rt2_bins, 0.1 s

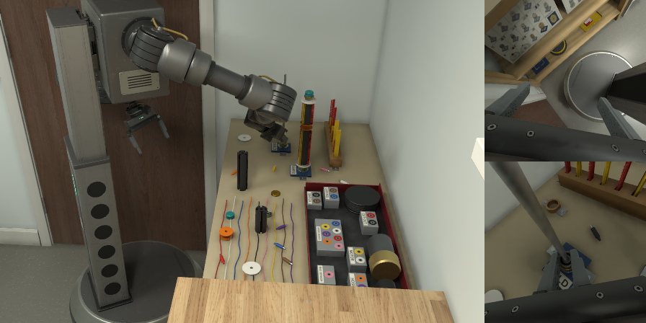R 588 -72 821, 67 28 -69, 38 -92 0, 18. L 134 106 807, 30 -34 -89, -95 -18 -25, 110. Base. Camera -273 -1612 1814, 35 77 -53, 91 -41 1

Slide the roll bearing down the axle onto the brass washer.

0 118 130 131 127 129 127 120 128 128 128 128 128 128 0 128 128 128
